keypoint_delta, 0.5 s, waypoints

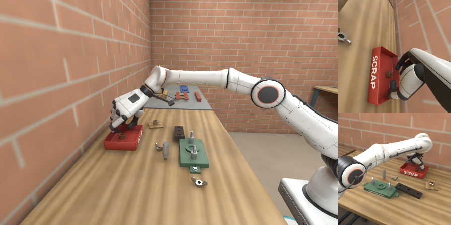R -202 333 660, -41 88 22, -57 -6 -82, 26, tips 23 33 155, 24 99 157, 9 62 105, -14 57 92, -30 56 85. Base. Camera 1223, 1 35 94, 100 -2 0

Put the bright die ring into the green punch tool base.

R624482629531503509518504533t500500501i500500500m500500500r500500501l500500500
